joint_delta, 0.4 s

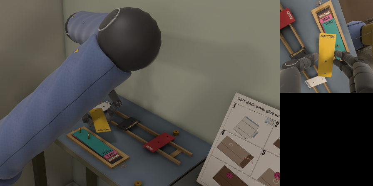R joints 141 25 -110 125 -66 39 24, 541 -25 78, 1 0 -100, -97 22 -1, 45, tips 0 -35 177, 15 33 178, -15 33 179. Torso joints 386. Base. Camera 90 -1007 775, 46 74 -48, 86 -51 4

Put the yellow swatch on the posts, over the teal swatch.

R517525501544511501348498t500501500i500500500m500499500 B500500500
